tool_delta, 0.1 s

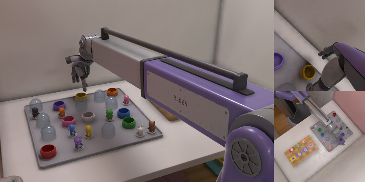R -235 524 1154, 0 100 0, -52 0 85, 82, tips 15 -1 122, 24 96 121, 6 96 123, -9 31 79, -18 33 70. Base. Camera 605, 0 43 90, 100 0 0

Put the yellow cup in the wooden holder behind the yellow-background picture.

R500501511500500500495t500502500i500489502m500498500r500500500l500500500 B500500500
